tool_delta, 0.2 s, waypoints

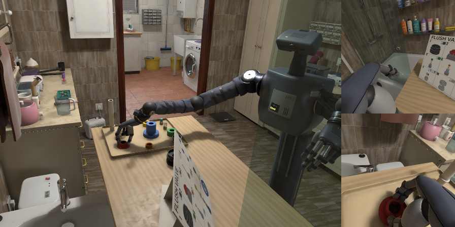R -218 700 1205, -14 92 -36, -93 0 37, 33, tips 15 22 124, 24 70 125, 6 69 125, -10 40 65, -21 39 59. L 427 434 678, -48 88 -3, 37 23 90, 92, tips 15 7 124, 23 -100 126, 6 -100 125, -10 -40 66, -21 -40 60. Base. Camera 727, 2 40 92, 100 -4 0

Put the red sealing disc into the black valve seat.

R500500500500500500484t501520495i498490497m500491497r500500497l501501497 L500500500500500500501t500500500i500499500m500500500r500500500l500500500 B500500500
